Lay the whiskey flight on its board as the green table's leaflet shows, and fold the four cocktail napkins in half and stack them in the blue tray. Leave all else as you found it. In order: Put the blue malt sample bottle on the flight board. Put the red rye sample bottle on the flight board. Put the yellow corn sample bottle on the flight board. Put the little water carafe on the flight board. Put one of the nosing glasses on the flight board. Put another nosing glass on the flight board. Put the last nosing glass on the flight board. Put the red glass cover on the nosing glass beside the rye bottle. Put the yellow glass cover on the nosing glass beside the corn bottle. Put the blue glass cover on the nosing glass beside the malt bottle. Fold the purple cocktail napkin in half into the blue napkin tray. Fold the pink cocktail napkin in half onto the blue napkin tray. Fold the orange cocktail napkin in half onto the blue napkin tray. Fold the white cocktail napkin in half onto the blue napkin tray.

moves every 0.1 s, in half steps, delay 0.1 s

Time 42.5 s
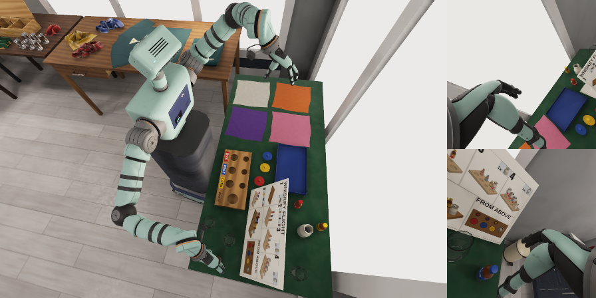C561 R481735253500600500575500434081t513490603i518589604m503590605e394699293 L549633398500600500407500536081t513510603i518411604m503410605e511616475

R499498502t500501500i500499500m500499500
R498502504t500502501i500498501m500497500
R498510504t500504501i500497501m500498500
R498518504500498500500t500506501i500495501m500498500
R497522501m500495500
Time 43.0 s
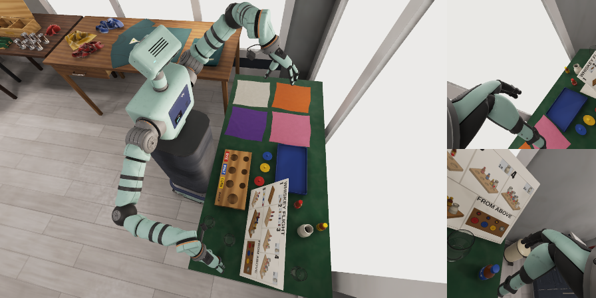C561 R481738253500600500575500434080t513494604i518585605m503587605e394701294 L549633398500600500407500536081t513510603i518411604m503410605e511616475

R499526502t500506500i500495500
R498528504t500504500i500496500m500495500
R498526504t500504500i500496500m500495500
R498526504t500505500i500496500m500495500
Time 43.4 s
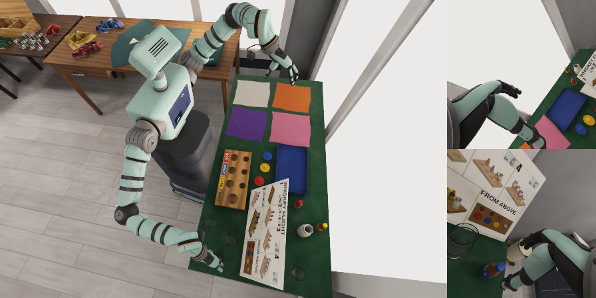C561 R481744253500600500576500435069t513499605i518580606m503582605e394703295 L549633398500600500407500536081t513510603i518411604m503410605e510616475

R498528504t500505500i500496500m500493500
R499528502t500505500i500496500
R501526503t500505500i500494500m500493500
R501524503t500505500i500496500
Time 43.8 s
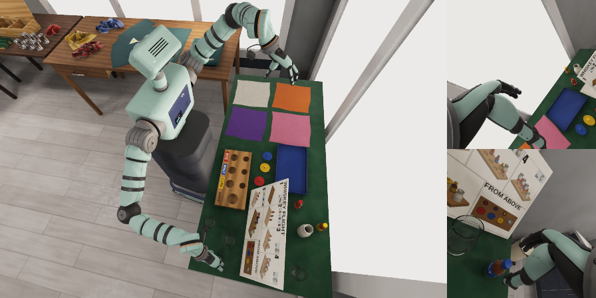C561 R481752253500600500576500435056t513505605i518574606m504574605e395708297 L549633398500600500407500536081t513510603i518411604m503410605e511616475

R498526504t500504500i500495500m500495500
R498524504t500504500i500496500m500495500
R498520504t500504500i500496500m500495500
R498512504t500504500i500496500m500495500
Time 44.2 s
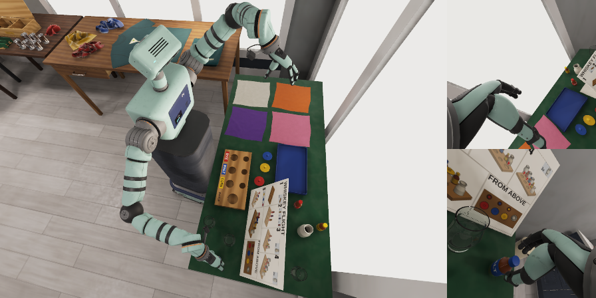C561 R481758254500600500576500435045t513510605i518569606m504568605e396711298 L549633398500600500407500536081t513510603i518411604m503410605e510616475

R499506502t500504500i500495500m500496500
Rt500501500i500499500m500499500
Rt500509499i500494499m500497499
Rt500501500i500499500m500499500
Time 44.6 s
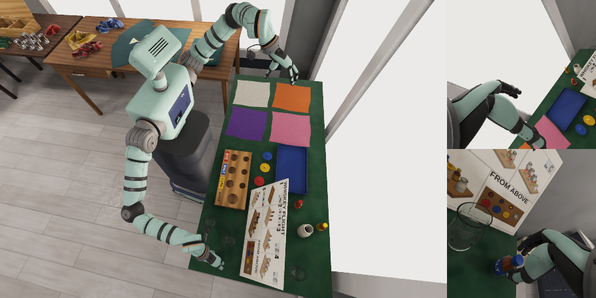C561 R481759254500600500576500435038t513514604i517564605m504564605e396711299 L549633398500600500407500536081t513510603i518411604m503410605e510616475

Rt500506499i500495499m500497499
Rt500501500i500498500m500498500
Rt500503500i500495500m500496500
Rt500503501m500496501
Rt500503500i500496500m500496500
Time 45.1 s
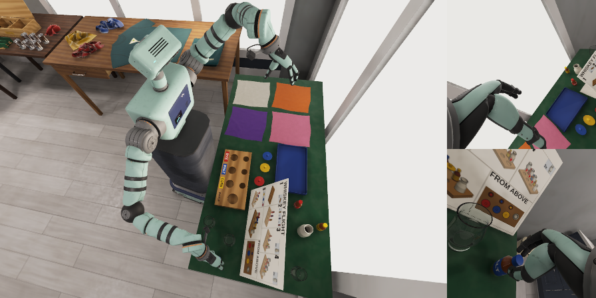C561 R481759254500600500576500435028t513519604i517559605m504560605e396711299 L549633398500600500407500536081t513510603i518411604m503410605e510616475

Rt500504500i500495500m500496500
Rt500505500m500495500
Ri500495500
Rt500504500i500495500m500495500
